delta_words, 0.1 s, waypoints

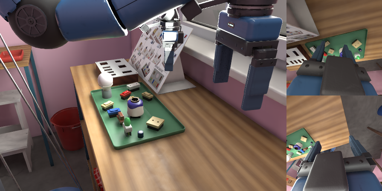R 156 177 362, 0 100 0, 17 0 -99, 94. L 86 286 785, -1 100 0, -6 0 -100, 59. Base. Camera 457, -1 46 89, 100 2 0

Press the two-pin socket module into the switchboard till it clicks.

R near 1 tipaway 0 L left 9 down 17 near 26 cw 5 B500500500
